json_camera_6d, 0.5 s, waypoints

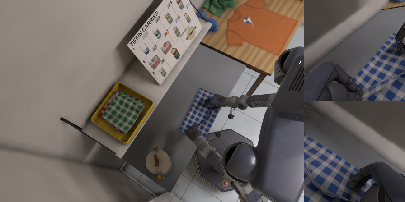R 386 37 1499, -17 33 93, -89 -46 0, 27, tips 15 26 124, 23 67 126, 6 67 125, -10 40 66, -21 39 60. L 267 185 1398, 18 13 97, 59 78 -21, 0, tips 14 -42 126, 24 -45 124, 8 -49 127, -10 -43 56, -22 -42 51. Base. Camera 1484, -13 -34 -93
{"right": {"position": [0.386, 0.037, 1.499], "rotation": [-0.420, 0.825, -0.377, -0.890, -0.455, -0.003], "gripper": 0.027, "thumb": [0.015, 0.026, 0.124], "index": [0.023, 0.067, 0.126], "middle": [0.006, 0.067, 0.125], "ring": [-0.010, 0.040, 0.066], "little": [-0.021, 0.039, 0.060]}, "left": {"position": [0.267, 0.185, 1.398], "rotation": [0.787, -0.614, -0.068, 0.589, 0.779, -0.215], "gripper": 0.000, "thumb": [0.014, -0.042, 0.126], "index": [0.024, -0.045, 0.124], "middle": [0.008, -0.049, 0.127], "ring": [-0.010, -0.043, 0.056], "little": [-0.022, -0.042, 0.051]}, "base": [0.000, 0.000, 0.000]}

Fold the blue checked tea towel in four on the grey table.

{"right": {"position": [0.397, 0.018, 1.504], "rotation": [-0.428, 0.829, -0.361, -0.889, -0.459, 0.001], "gripper": 0.027, "thumb": [0.015, 0.026, 0.124], "index": [0.024, 0.067, 0.126], "middle": [0.006, 0.068, 0.125], "ring": [-0.010, 0.040, 0.066], "little": [-0.021, 0.039, 0.060]}, "left": {"position": [0.267, 0.185, 1.398], "rotation": [0.788, -0.611, -0.068, 0.587, 0.780, -0.216], "gripper": 0.000, "thumb": [0.016, -0.061, 0.119], "index": [0.021, -0.040, 0.122], "middle": [0.005, -0.040, 0.121], "ring": [-0.011, -0.043, 0.055], "little": [-0.022, -0.042, 0.051]}, "base": [0.000, 0.000, 0.000]}
